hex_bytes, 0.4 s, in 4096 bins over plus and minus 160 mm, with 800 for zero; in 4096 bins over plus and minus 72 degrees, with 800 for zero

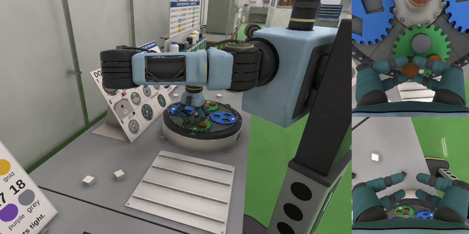R 357 348 1104, 0 100 0, 73 0 -68, 19, tips 19 -17 109, 19 18 109, -19 17 109, -19 -17 109. L 70 426 760, 0 100 0, 90 0 -43, 6, tips 19 11 108, 19 -11 108, -19 -10 107, -19 10 107. Base. Camera 503, 1 47 88, 100 -3 0

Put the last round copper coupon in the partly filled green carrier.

800800800800800800D3E8008008008008008008008008008008008007E47FC83E800800800FFF800800800800800800800800800800800800800800800
